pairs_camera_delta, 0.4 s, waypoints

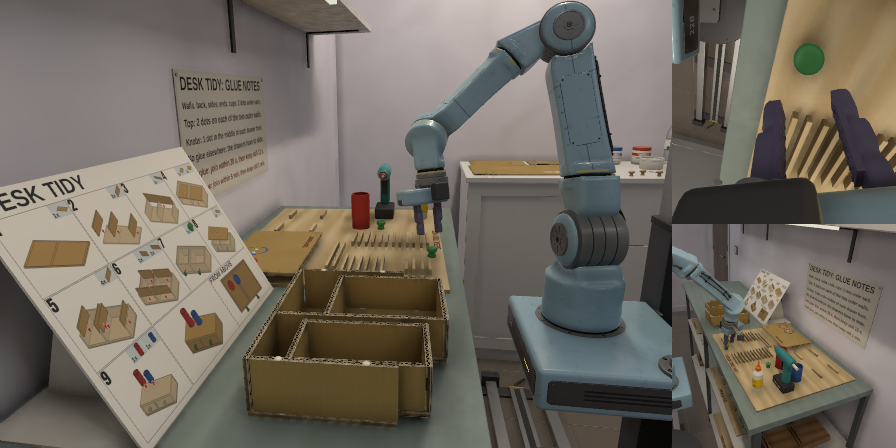R 215 6 1022, 11 99 8, -95 13 -29, 31. Base. Camera 1205, -3 -96 -26

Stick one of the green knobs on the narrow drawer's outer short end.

position x=-2 y=+3 z=-14 rotation rx=-4.3 ry=-0.7 rz=-0.7 | base forward=+0 left=+0 turn_left=+0.0
